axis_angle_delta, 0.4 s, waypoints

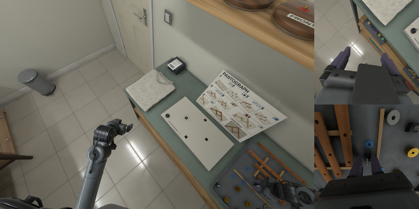R 226 -594 23, 1 0 -100, -89 46 0, 26. L 369 260 163, 47 2 -88, 1 -100 -2, 94. Base. Camera 220 14 864, 42 10 -90, 23 -97 0

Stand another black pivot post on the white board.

right position: 0.0 0.0 0.1; gripper: 2.0
left position: 0.0 0.0 0.0
base: 0.0 0.0 0.0
